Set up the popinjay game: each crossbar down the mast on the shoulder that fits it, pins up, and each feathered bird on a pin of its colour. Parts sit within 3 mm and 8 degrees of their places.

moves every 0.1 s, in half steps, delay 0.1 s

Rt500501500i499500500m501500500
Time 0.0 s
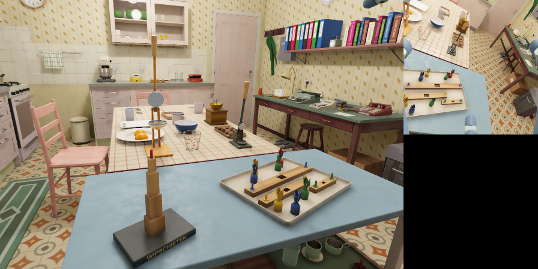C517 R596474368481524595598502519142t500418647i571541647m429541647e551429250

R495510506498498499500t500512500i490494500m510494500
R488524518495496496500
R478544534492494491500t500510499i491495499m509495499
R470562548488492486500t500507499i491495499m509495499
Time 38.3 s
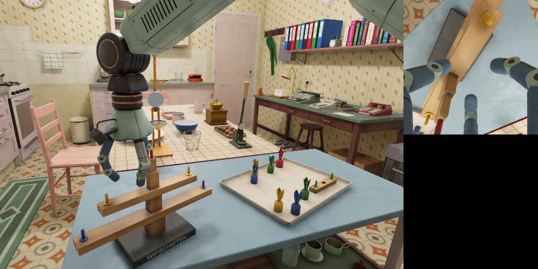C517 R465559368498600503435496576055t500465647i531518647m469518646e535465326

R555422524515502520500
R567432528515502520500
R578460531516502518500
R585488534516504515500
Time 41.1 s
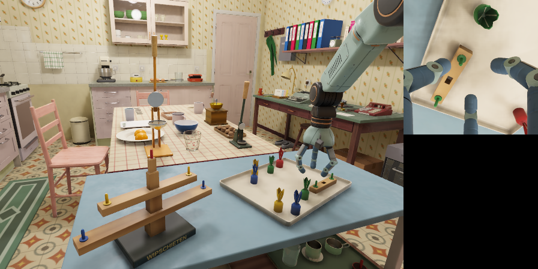C517 R600586431500600499443501582056t500465647i531518647m469518646e594471361

R526516513
hold
hold
hold
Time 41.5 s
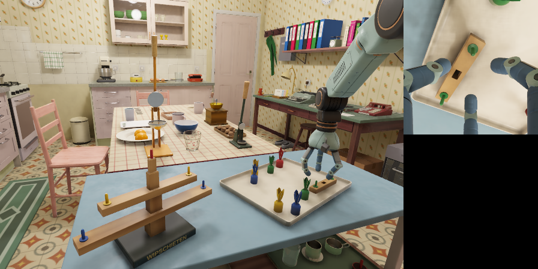C517 R604589434500600499443501582056t500465647i531518647m469518646e597476363

R500512500
R502528501
R502540501
R500544500t500506500i494497500m505497500
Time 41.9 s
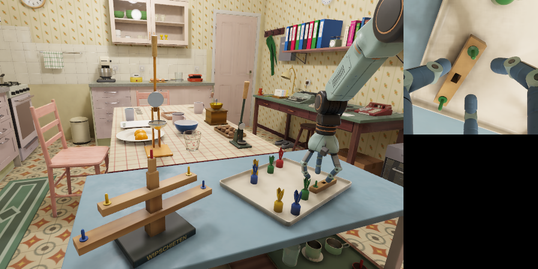C517 R604593434500600499443501582056t500465647i531518647m469518646e597477364

R500540500503502500500t500513500i489494500m510494500
R500532500t500513500i489494500m510494500
R501518498500500500500t500506500i489494500m510494500
Rt500497499i495496499m499500500
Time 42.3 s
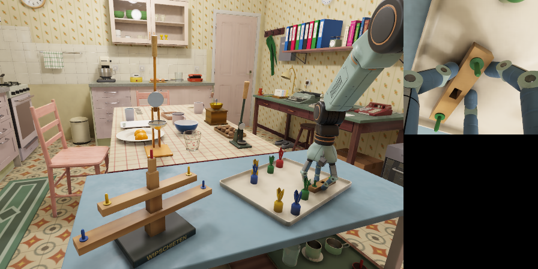C517 R605600434500600500443500582035t500475647i521514647m478513647e597482367

Rt500502499i498497499m501499500
R500502497t500515495i488491493m512492494
R501500498t500525490i476485485m525485486
Rt500529485i469480477m530481479
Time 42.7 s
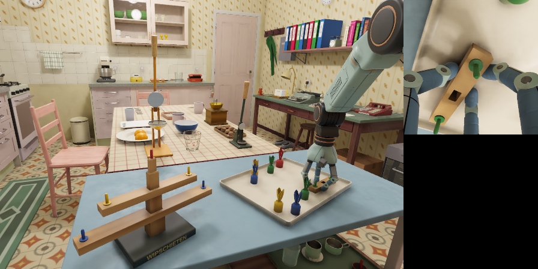C517 R605601433500600500443500582028t500476647i516512646m483512645e597482367

R500500500t500529484i476480481m522482483
Rt500530484i488480488m512482489
Rt500529485i490480489m510481490
Rt500529484i490479489
hold
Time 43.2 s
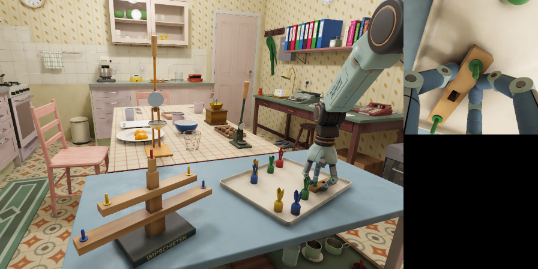C517 R605601433500600500443500582017t500476647i505511641m493511641e597482367

Ri491478489m509480490
R500496500
R500482500t500530483i493478489m508480490
R500462500
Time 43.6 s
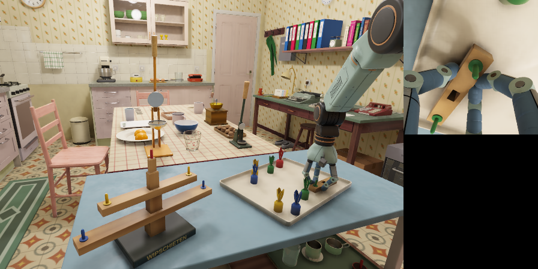C517 R605600433500600500443500582017t500476647i505511642m493511642e597482367

R498440499i494477490m507479491
R495422496
R483406492500498500500i496477490m506479491
R469402488
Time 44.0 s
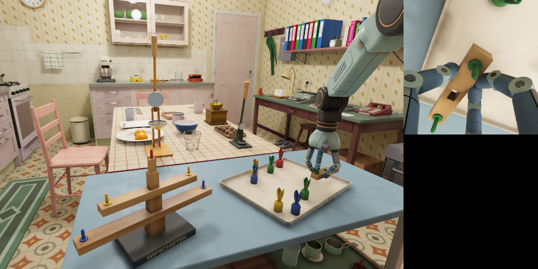C517 R604586433500600500443500582017t500475647i505510642m493510642e597475363

R451404481497498500500t500531482i497476491m504479491
R436416472
R424430468t500532482i498476492m503479492
R413440464497498500500
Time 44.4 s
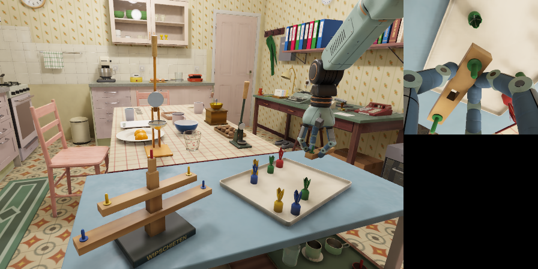C517 R592566428500600500442500581017t500475647i506510642m493510642e592462354

R409454464i498477492m501478493
R403462461497498500500
R401470460
R400474459499498502500
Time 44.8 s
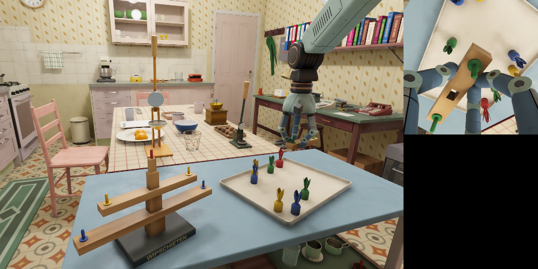C517 R572557420501600498441502581017t500475647i506510642m492509642e584454346

R401478457497496500500
R400478459t500533481i499477492
R400480459497498500500
R398478458
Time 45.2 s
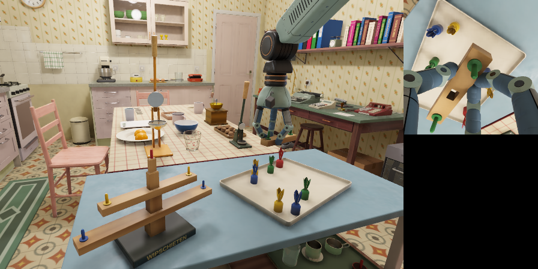C517 R550552411501600497439503580017t500475647i506510642m492509643e576450340

R400478459500498500500
R399478460500496500500
R400478459
R400478459497498500500
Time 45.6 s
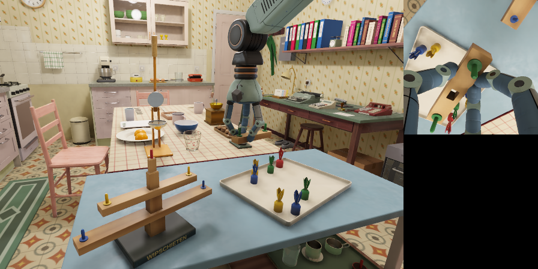C517 R528547402502600497438503578017t500475647i506510642m492509643e568449335

R398476458
R400478459498498499500
R400480459498498499500
R398480458
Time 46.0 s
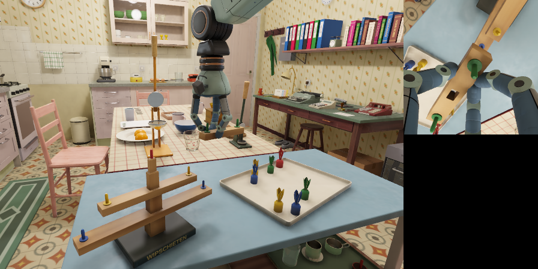C517 R506542392503600496437505577017t500475647i506510642m492509643e559451332

R398482458500498500500
R400486459500498500500
R403492461498498499500
R410498462
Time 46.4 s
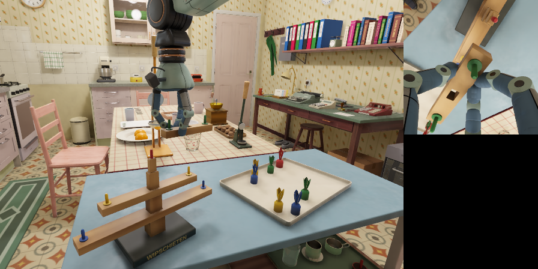C517 R484538383504600496436506577017t500475647i506510642m492509643e548457331

R433510472
R460518483
R482514494
hold
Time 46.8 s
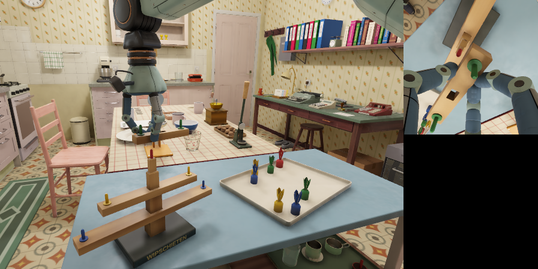C517 R471541378505600495436506576017t500475647i506510642m492509643e538464330

R500500500
hold
R498500499500498500500
R494500488502498501500
R490502474503498500500
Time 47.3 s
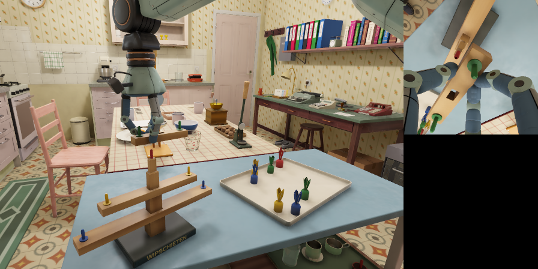C517 R471541378504600495435506576017t500475647i506510642m492509643e538465330

R487502462506496499500
R484506456506496499500
R488514467t500533480i500477493m501478493
R492524481500498500500
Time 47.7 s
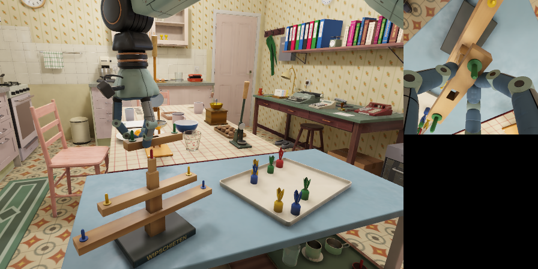C517 R468542371504600499434504575017t500475647i506510642m492509643e538461326

R496526492500498500500
R500524497
R500514500
hold
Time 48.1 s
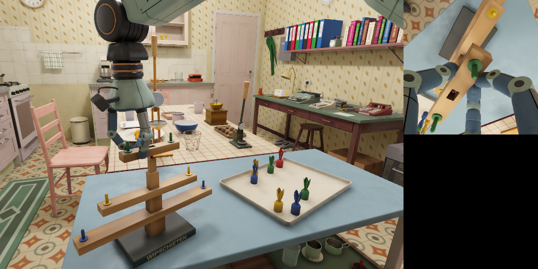C517 R467547368504600500433503574017t500475646i506510643m492509643e537462325

hold
hold
R501502498502502501500
R501504498
R500506500502500501500
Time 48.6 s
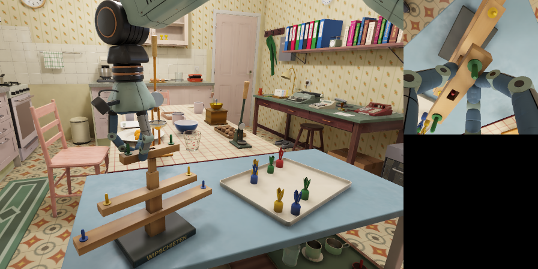C517 R467548368504600500433503574017t500475646i506510643m492509643e537462325

R500510500
R500512500
R500510500
R500506500
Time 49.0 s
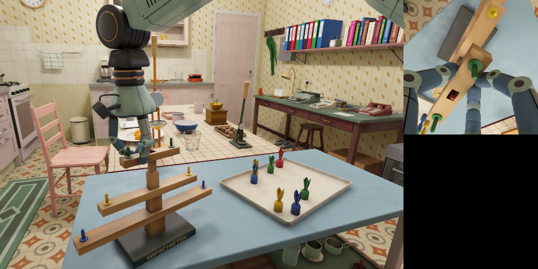C517 R467550368503600501433502574017t500475646i506510643m492509643e537462325

hold
hold
hold
R500508500
R502516501499500502500
